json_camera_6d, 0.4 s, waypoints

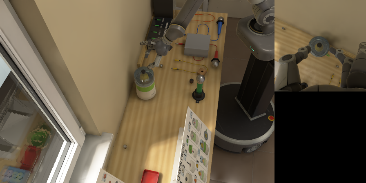R 68 -183 1676, -52 55 65, -18 -82 54, 60, tips 0 -43 176, 30 122 160, 0 41 178, -30 122 160. Base. Camera 1595, -11 -57 -82
{"arm": {"position": [0.068, -0.183, 1.676], "rotation": [-0.833, -0.166, -0.528, -0.179, -0.821, 0.542], "gripper": 0.060, "thumb": [0.000, -0.043, 0.176], "index": [0.030, 0.122, 0.160], "middle": [0.000, 0.041, 0.178], "ring": [-0.030, 0.122, 0.160]}, "base": [0.000, 0.000, 0.000]}

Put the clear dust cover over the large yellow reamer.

{"arm": {"position": [0.099, -0.208, 1.647], "rotation": [-0.835, -0.164, -0.525, -0.180, -0.821, 0.542], "gripper": 0.061, "thumb": [0.000, -0.044, 0.176], "index": [0.030, 0.124, 0.157], "middle": [0.000, 0.041, 0.178], "ring": [-0.030, 0.124, 0.158]}, "base": [0.000, 0.000, 0.000]}
